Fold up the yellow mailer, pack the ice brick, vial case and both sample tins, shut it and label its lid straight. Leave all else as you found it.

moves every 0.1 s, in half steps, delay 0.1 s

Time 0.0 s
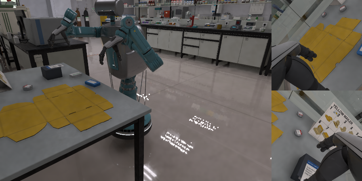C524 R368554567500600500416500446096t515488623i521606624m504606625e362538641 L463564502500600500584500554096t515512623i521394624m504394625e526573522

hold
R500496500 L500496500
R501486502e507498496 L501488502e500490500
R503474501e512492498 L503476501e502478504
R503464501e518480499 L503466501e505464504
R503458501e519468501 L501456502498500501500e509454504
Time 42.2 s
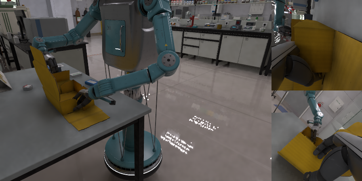C524 R378582504520595476561469428047t515516625i521578626m504579626e389542591 L424608443436574481551522417000t511458623i520446626m504446625e531552438

R549506440517500514500m500499500
R544520446515500513500
R539536452514500512500
R527552463511500509500
R519564474509500508500m500501500
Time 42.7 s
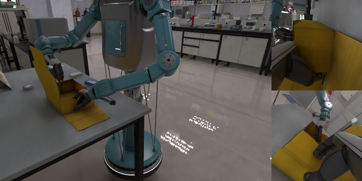C524 R389587491508599490564487424045t515516625i521576625m504577625e388544580 L424608443436574481551522417000t511458623i520446626m504446625e531552438

R510568485508500507500m500502500
R504564493505500504500m500502500
R500540497503500503500
R501516498
hold
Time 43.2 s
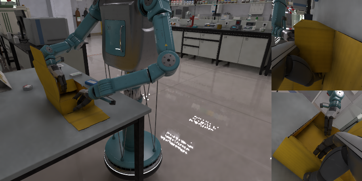C524 R391600489504600495565493424048t515515625i521578626m504579625e392548574 L424608443436574481551522417000t511458623i520446626m504446625e531552438

R498502499
Rt500506499i500496499m500499500
Rt500509499i500494499m500498500
Rt500508499
R494504500499502507500t500508499m500498500
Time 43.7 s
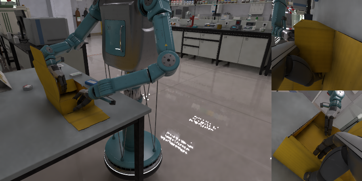C524 R391601489504600495565493424045t515517624i521576625m504578625e392548574 L424608443436574481551522417000t511458623i520446626m504446625e531552438

R493506502498502514500t501509499i500495500m500497500
R490508502496500520500t500509499i500493500
R489508504493500520500t500509499i500492499m500497499
R490508505490502521500t499509498i500491498m500496499
R493508508486500519500t499509498i500491498m500495499
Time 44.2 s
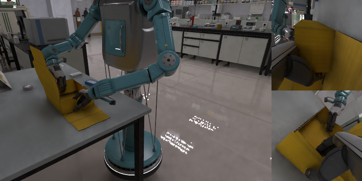C524 R389602490490599491564499423032t516525624i521571625m504574625e393548578 L424608443436574481551522417000t511458623i520446626m504446625e531552438

R495508509483500520500t500508499i499492499
R496510507483500520500t500508499i499492499m500496500
R498510506483500520500t500508499i499492499m500496500
R499510504484500518500t500508498i500491498m500495500
R499506504491500511500t501509497i500491497m500495499
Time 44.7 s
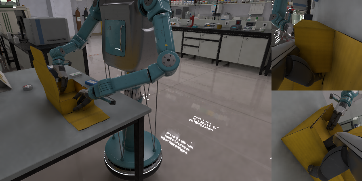C524 R388603491472593476564500423016t515534622i521563624m504567624e396549588 L424608443436574481551522417000t511458623i520446626m504446625e531552438

Rt501510497i500490497m500495499
R498504499t501510497i500490497
Rt501511497i500489497m500497499
Rt502512496i499488496m500497499
Rt502514496i499487496m500496499
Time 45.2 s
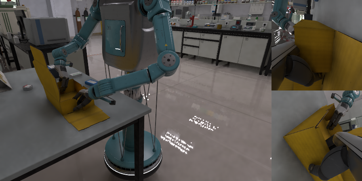C524 R388604492469591474564500423010t515537622i521561624m504562623e397550590 L424608443436574481551522417000t511458623i520446626m504446625e531552438

Rt502515495
Rt502516494i499486495m500496499
Rt503518494i499485495m500495499
Rt503518493i499484494m500494498
Rt503520492i500484494
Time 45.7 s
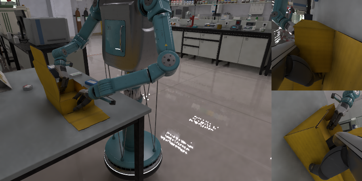C524 R388604492469591474564500423007t515538622i520559624m504560623e397550590 L424608443436574481551522417000t511458623i520446626m504446625e531552438

Rt503521491i500483493m501493497
Rt504522491i500482493
R500504497500500500500t504523490m501493497
hold
R500506497496500505500t503518493i498487495m500495498
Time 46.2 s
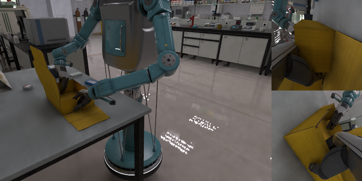C524 R387604492469591474564500423005t515538622i522558624m505558623e397550590 L424608443436574481551522417000t511458623i520446626m504446625e531552438

R501510498491500513500t502515495i498489496m500496499
R503512500485500521500t502513496i498491496
R501514498482498521500t502511497i499491497m500497499
R500518500483498520500t502510497i500492497
R498520499487500515500i500494498m500499499
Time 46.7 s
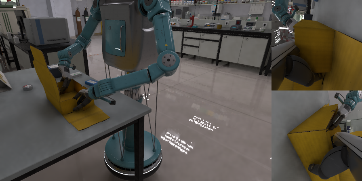C524 R388604492457582463564500423006t515536623i520557624m505558624e401551595 L424608443436574481551522417000t511458623i520446626m504446625e531552438

R500520500491500513500t503510497
R500520500492500512500
R500520500493500508500t503509497i500495498
R500524500496500505500
R499528502t502511497m500500501
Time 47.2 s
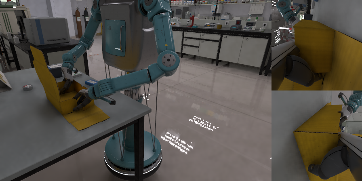C524 R388605491449574456564499423007t515535623i521557624m505558623e405553598 L424608443436574481551522417000t511458623i520446626m504446625e531552438

R499530502t502511497
R499534502
R499536502499498504500
R499536502
hold
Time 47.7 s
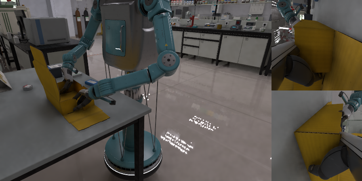C524 R388606491449575458563500422007t514535624i521555623m505558624e406553597 L424608443436574481551522417000t511458623i520447626m504446625e531552438

Ri500498500
hold
hold
R497538503493496508500
R499540502492496509500
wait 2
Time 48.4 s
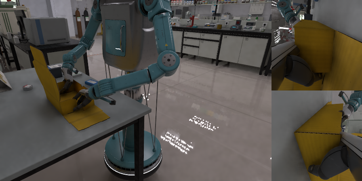C524 R388606491449575458563499422007t514534624i521555624m505558624e406553597 L424608443436574481551522417000t511458623i520447626m504446625e531552438

R497540503495496509500
hold
hold
R497538503495496506500t503514495i499496498m500499499
R497534503496496505500t504524490i499490495m500496497
Rt505528488i499487494m500495497
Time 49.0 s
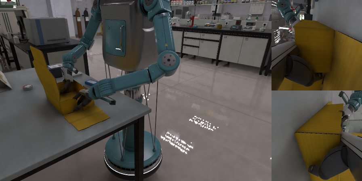C524 R388606491449576459563500422006t513535624i521554623m505557624e406553597 L424608443436574481551522417000t511458623i520447626m504446625e531552438

Rt506529487i500486494m500495498
hold
hold
hold
Ri497487494
Rt505526489i497489495m500497499
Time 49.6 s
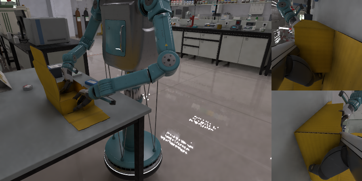C524 R388606491449575458563500422004t514536623i523554623m505555622e406553597 L424608443436574481551522417000t511458623i520447626m504446625e531552438

R499532502499496504500t504522492i498491497m500499500
R499530502499496502500t504518493i500493497
R499532502496494505500t504516495i500494498m500501500
R499534502493496508500t504515495i500495498
R497538503492496509500t504514496i499496499
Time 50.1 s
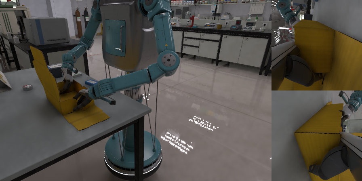C524 R388607491449576459563500422005t513535624i521554624m505556623e405553597 L424608443436574481551522417000t511458623i520447626m504446625e531552438

R497540503492496509500t503513496i499497499m500501501
R499542504t503513496
hold
Rt503512497i500498499
hold
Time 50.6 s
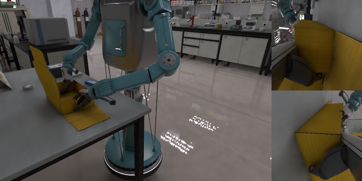C524 R388607491449575459562500422007t513534624i520554624m505557624e406554597 L424608443436574481551522417000t511458623i520447626m504446625e531552438

hold
Lt507480491i499520491m501508496
Lt506486495i499515494m501506497
Lt505490497i500513495m501505498
Lt505493498i500511496m500504498
Lt505494499i500509497m500503499
Rt503512496 Lt504496499i499508497
Lt504496499m500502499
Lt504496499i500506498
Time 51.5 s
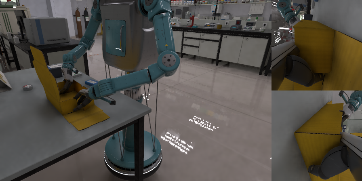C524 R388607491449575459562500422007t513534624i520554624m505557624e406554597 L424608443436574481550522416000t512461624i521447626m504446625e531552438

Rt502509498i500499500 Lt504497499
R499534504495494509500t501503500 L500518503
R497526503496494507500t500499500i500501500 L500518503498500499500m500501500
R496518505496496505500m500502500 L502516501500500497500
R495512503497498503500t501499500i500502500 L502516501501502496500
R496506502500498500500i500501500 L502514501
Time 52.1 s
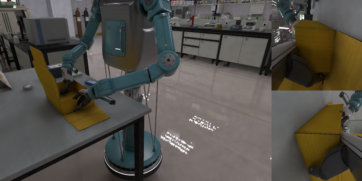C524 R388607491450577460563500423010t513532624i520556624m504558624e405553597 L424608443437575481551522417000t513462624i521448626m504446625e531552438

R496500502500498497500 L502512501503500497500
R494498500502498494500 L502512501503500497500
R496496499505498491500 L502510501501502496500
Ri500498499
hold
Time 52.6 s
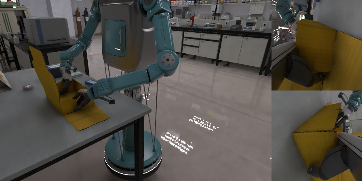C524 R388606491455581462564500423012t513531624i520558624m504559624e402552596 L423608443438577483551522417000t513462624i521448626m504447625e530552437

L503510503501500498500
R498500499i500497499
hold
hold
Rt502504500i500503501m500500501
Rt502506500i500504501m500498501
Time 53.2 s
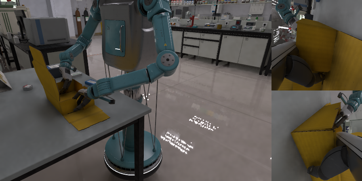C524 R388606491455581462564500423012t513531625i521557624m504559624e402551596 L423608443438577483551523417000t513462624i521448626m504447625e530552437

Rt501506500
Rt501502499i501500500m500501500
Rt501507497i500496499m500499499
Rt501511496i500493498m500497498
R500502500t501512496i499493498m500496498
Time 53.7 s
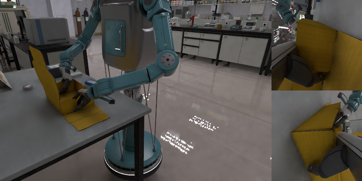C524 R388606491455581462564500423010t515535624i521560625m504560625e402551596 L423608443438577483551522417000t513462624i521448626m504447625e530552437

R500504500496500505500
R501508498492498509500i500496499m500497499
R501510498491498511500
R500514500491500511500
R500518500493500508500
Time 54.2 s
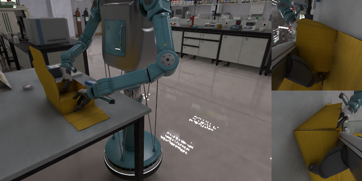C524 R387606491451577458565500424005t515537624i521557624m504557624e403552597 L424608443438577483551522417000t513462624i521448626m504447625e530552437

R500522503496498507500
R500526503t500512497m500499500
R500530503
R500532503496498505500t501512496 Lt501496499
R500534503
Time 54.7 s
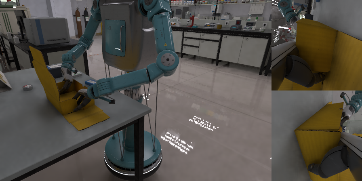C524 R387606491449575458564500423006t515536624i521557624m504557624e404552597 L424608443438577483551522417000t513462624i521448626m504447625e530552437

hold
hold
hold
hold
hold
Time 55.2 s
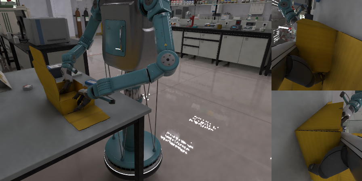C524 R387607491449575458564500423006t515536624i521556624m504557624e404553597 L424608443438577483551523417000t513462624i521448626m504447625e530552437

hold
R500532503
hold
hold
hold
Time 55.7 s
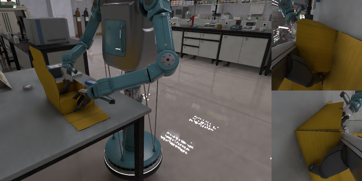C524 R387607491449575458564500423006t514536624i521556624m504557624e405553597 L424608443438577483551523417000t513462624i521448626m504447625e530552437

R500524503499496502500t503519493i499492497m500497499 L502508501t501498500i500502500
R499516502503496497500t504528488i499486494m500494497 L502504501t499500500i500501500m500501500
R497512500507496492500t505528487m500493497 L502502501t500501500i500499500m500499500
R497508500510498488500t505529487i499485494m500493497 L500500503t500502500i500497500m500498500
R498508499514498481500i499485493 L499496502t501502500i500497500m500497500
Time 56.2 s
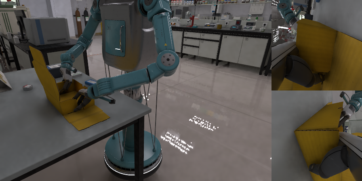C524 R387607491453579461564500423004t513538623i521556624m504557624e402552596 L424608443439577483551522417002t512464624i521447626m504447625e530551437

R497510497517498477500i499484493m501492497 L499494502t501502499i500492501m500496500
R498510499513498485500 L500494500t502507499i500485499m500491500
L498496499t502515500i500478498m500487500
R500512500 L498496499t502517501i500480498m500486500
L500494500t501513500i500486499m500486500
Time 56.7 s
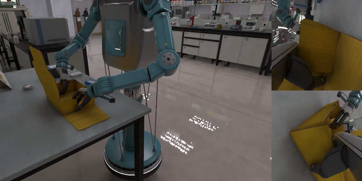C524 R387607491464588469565500424004t513538623i519556624m505557624e397549592 L424606443439577483551522417021t514473624i521436626m504437625e531551436

L503490500t500505500m500490500
L507486501i500498500
L509484502
L509478502
L520448501501500498500
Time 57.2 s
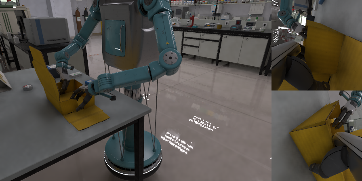C524 R387607491464588469565500424004t513538623i519556624m505557624e397549592 L425603444439577483551522417047t515484624i521422625m504422625e533549435

L535416499504500495500
L546404487510500488500
L548412472517502480500
L546434450526502470500
L546458431533502462500
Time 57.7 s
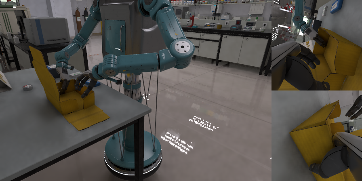C524 R387607491464588469565500424004t513538623i519556624m505557624e397549592 L435583441445583488553523418047t515484624i521422625m504422625e542537426

L541490419538500459500
L538520416537500460500
L532552430530502468500
L527576444521502476500
L518584463513500485500
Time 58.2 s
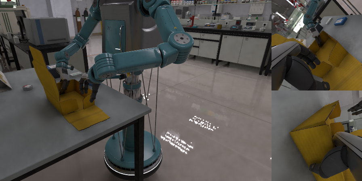C524 R387607491464588469565500424004t513538623i519556624m505557624e397549592 L447583423475596515560528425047t515484624i521422625m504422625e536532420

L513574479e468518507
L506546490500500497500
hold
hold
L500502500
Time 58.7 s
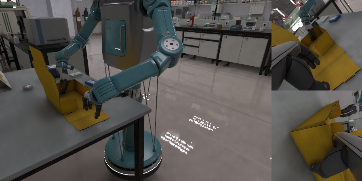C524 R387607491464588469565500424004t513538623i519556624m505557624e397549592 L451598418482596521562528427047t515484624i521422625m504422625e528536422

L497496503
L490466518498500499500
L480434538497500497500
L469434563495500496500
L462454581495500493500
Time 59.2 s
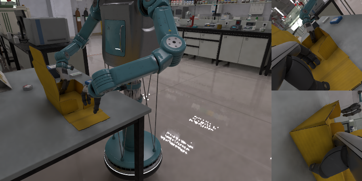C524 R387607491464588469565500424004t513538623i519556624m505557624e397549592 L449591422483597519562526426047t515484624i521422625m504422625e531534421

L458474588495502493500
L457484590495502496500
L461492582495500496500
L467496569497500497500
L480500541
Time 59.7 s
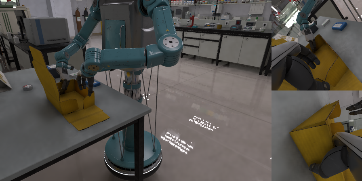C524 R387607491464588469565500424004t513538623i519556624m505557624e397549592 L439583444488598514563518425047t515484624i521422625m504422625e527535421

L493500515
Rt506527488i501483492m500492496 L497500500500500500500
hold
L500502497
Ri498485493
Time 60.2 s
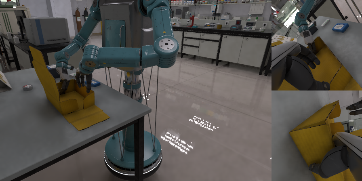C524 R387607491464588469565500424003t514538623i522556624m505557624e397549592 L436583450489598513563517424047t515484624i521422625m504422625e525536422

hold
hold
L500502497
Ri499484493
hold
hold
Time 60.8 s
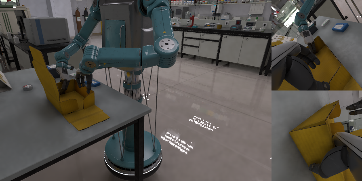C524 R387607491464588469565500424003t513538623i519556624m505557624e397549592 L437583449489598513563517424047t515484624i521422625m504422625e525536422

Ri501483492 L498526499
L498550499e495512509
L500560500
L496554502
L477534512
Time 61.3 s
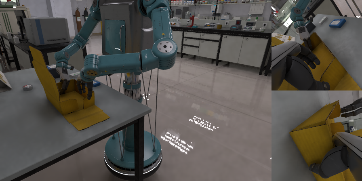C524 R387607491464588469565500424003t513538623i519556624m505557624e397549592 L437593449489598514563518424047t515484624i521422625m504422625e525538423

L455510522
L449500532
L459500536
L484500513
L509500487
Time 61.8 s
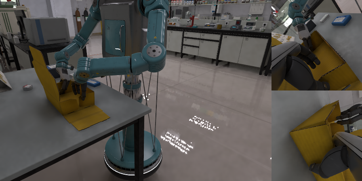C524 R387607491464588469565500424003t513538623i519556624m505557624e397549592 L427596456489598514563517424047t515484624i521422625m504422625e515542427

L532500469
L544498467
L534480476
L520460489
L508444494
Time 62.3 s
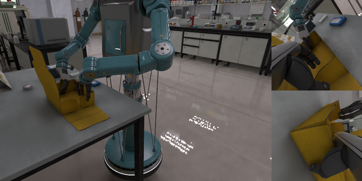C524 R387607491464588469565500424003t513538623i519556624m505557624e397549592 L435593450489598513563518424047t515484624i521422625m504422625e522540425

L505444497
L501464498
hold
hold
hold
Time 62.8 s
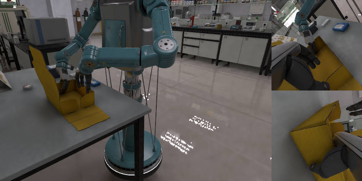C524 R387607491464588469565500424003t513538623i519556624m505557624e397549592 L436583450489598513563517424047t515484624i521422625m504422625e524536422

L518502458503500503500
L538506416505500504500
L546512397507500504500
L545518402509500505500e522486493
L540530408506500505500
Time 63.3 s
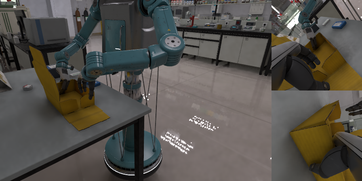C524 R387607491464588469565500424003t513538623i519556624m505557624e397549592 L443585433486597518563522425047t515484624i521422625m504422625e530534421

L535542417505500504500
L527558441503500503500
L516562463503500503500
L506542484
L501516496
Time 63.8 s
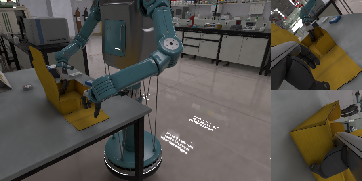C524 R387607491464588469565500424003t513538623i519556624m505557624e397549592 L450597417482596522562529426047t515484624i521422625m504422625e528536422

hold
hold
L497522500
L496542502
L496546502
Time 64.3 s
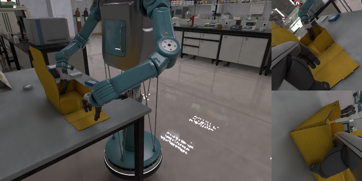C524 R387607491464588469565500424003t513538623i519556624m505557624e397549592 L450601417482596522562528426047t515484624i521422625m504422625e526537422

L497536503
L495520506
L491508511
L487506515
L487506515
